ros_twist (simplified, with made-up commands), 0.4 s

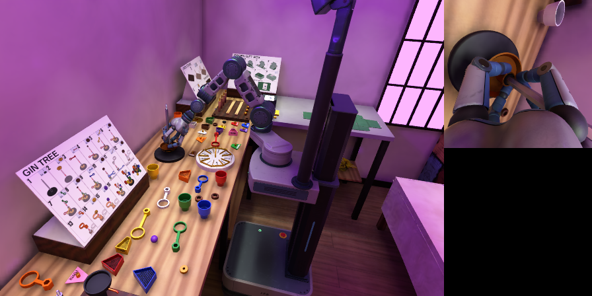R 653 -43 85, 58 35 -73, 81 -35 47, 22, tips 0 -30 156, 9 0 148, 0 11 148, -29 0 156. Base. Camera 90 1104 802, 18 -84 -51, -97 -24 4

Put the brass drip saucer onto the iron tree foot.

twist: {linear: {x: 0.001, y: 0.001, z: -0.058}, angular: {x: 0.00, y: 0.00, z: 0.00}}
gripper: {position: 0.006}
thumb: {thumb_x: 0.000, thumb_y: 0.000, thumb_z: 0.000}
index: {index_x: 0.000, index_y: 0.000, index_z: 0.000}
middle: {middle_x: 0.000, middle_y: 0.000, middle_z: 0.000}
ring: {ring_x: 0.000, ring_y: 0.000, ring_z: 0.002}
cmd_vel: {linear: {x: 0.000, y: 0.000}, angular: {z: 0.000}}
